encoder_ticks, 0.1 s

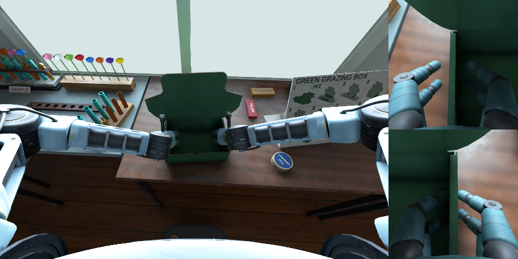R joints 87 36 -124 108 -148 55 8, 513 -127 35, 57 4 -82, 7 -100 0, 10, tips 19 -13 130, 19 13 131, -19 13 131, -19 -12 131. L joints 79 35 -114 115 -153 75 13, 490 122 59, 63 10 -77, 8 -100 -6, 39, tips 18 28 131, 19 -28 131, -19 -28 131, -19 31 131. Torso joints 726. Base. Head 0 54. Camera 127 1 616, 59 0 -81, 0 -100 0
3036,2457,643,3282,366,2674,2138,10,19,-13,130,19,13,131,-19,13,131,-19,-12,131,2951,2448,747,3353,302,2905,2196,39,18,28,131,19,-28,131,-19,-28,131,-19,31,131,726,0,0,2048,2049,2662

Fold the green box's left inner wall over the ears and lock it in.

3046,2463,645,3297,373,2681,2134,42,19,-29,131,19,30,131,-19,30,131,-19,-30,131,3041,2524,813,3441,519,2901,2101,40,18,28,131,19,-29,131,-19,-28,131,-19,29,131,727,0,0,2048,2049,2662
